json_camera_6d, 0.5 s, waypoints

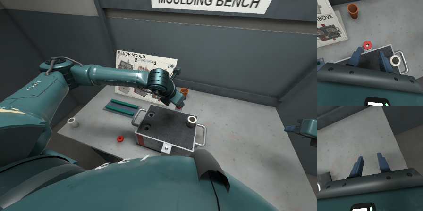R 502 96 410, 27 17 95, 89 34 -32, 40. L 88 -19 529, 43 27 86, 66 56 -50, 47. Base. Camera 582, 0 -67 -74
{"right": {"position": [0.502, 0.096, 0.410], "rotation": [0.375, -0.925, 0.054, 0.886, 0.341, -0.316], "gripper": 0.040}, "left": {"position": [0.088, -0.019, 0.529], "rotation": [0.616, -0.785, -0.059, 0.662, 0.557, -0.501], "gripper": 0.047}, "base": [0.000, 0.000, 0.000]}

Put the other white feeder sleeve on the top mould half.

{"right": {"position": [0.502, 0.096, 0.410], "rotation": [0.375, -0.925, 0.054, 0.886, 0.341, -0.316], "gripper": 0.040}, "left": {"position": [0.087, -0.019, 0.529], "rotation": [0.616, -0.786, -0.058, 0.663, 0.557, -0.501], "gripper": 0.047}, "base": [0.000, 0.000, 0.027]}
